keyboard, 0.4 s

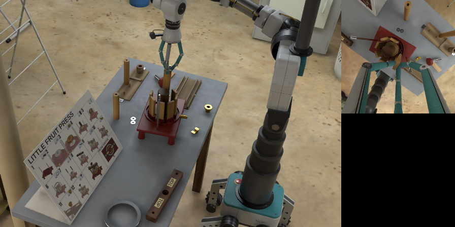R 68 1121 1559, -2 100 -7, 20 7 98, 5, tips 0 -14 199, 4 4 198, -5 4 198. Base. Camera 1378, 5 66 75, 100 -7 0

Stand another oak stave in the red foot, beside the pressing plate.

> f45 x5 index 0 -1 0
